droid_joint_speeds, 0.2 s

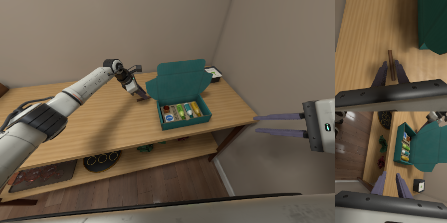R joints -29 47 53 135 -92 87 -91, 352 -361 161, 55 38 -75, 77 11 62, 34. L joints 68 17 -61 50 -109 68 -47, 684 100 38, 29 -35 -89, -93 -33 -17, 27. Torso joints 393. Base. Head -4 50. Camera 147 -6 508, 64 -5 -77, -7 -100 0

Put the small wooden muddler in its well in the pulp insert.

[0.00, 0.00, 0.00, 0.00, 0.00, 0.00, 0.00, 0.74, -0.01, -0.21, -0.01, -0.41, 0.04, -0.14, -0.26, 0.79, 0.000, 0.000, 0.000, 0.00, 0.00, 0.00]
